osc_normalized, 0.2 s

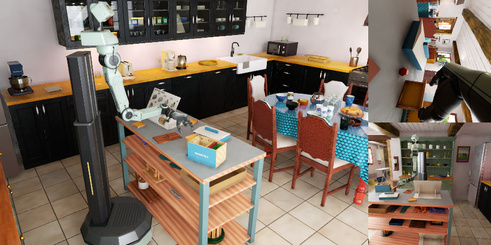R 585 118 114, 27 -80 -53, 96 22 16, 45, tips 19 12 149, 19 100 150, 8 53 89, -13 49 79. Base. Camera 554 -1878 1007, 1 92 -39, 100 -1 -1

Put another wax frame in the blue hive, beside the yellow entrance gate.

[0.037, -0.052, 0.068, 0.239, -0.050, -0.262, 0.44, 0.000, 0.037, 0.000, 0.000, -0.041, 0.000, 0.000, 0.000, 0.000, 0.000, 0.000, 0.000, 0.000, 0.000, 0.000]
